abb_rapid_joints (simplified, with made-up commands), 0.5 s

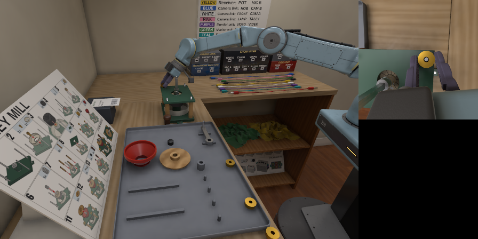R joints 21 72 11 34 7 56 -71, 854 -168 118, 56 27 -79, 43 -90 0, 27. Torso joints 581. Camera 710 714 451, 8 -86 -50, -100 -9 0
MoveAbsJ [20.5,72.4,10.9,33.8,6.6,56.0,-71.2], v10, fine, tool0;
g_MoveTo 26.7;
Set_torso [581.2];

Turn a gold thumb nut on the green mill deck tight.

MoveAbsJ [14.3,66.5,0.0,46.5,11.7,37.0,-41.8], v150, fine, tool0;
g_MoveTo 16.8;
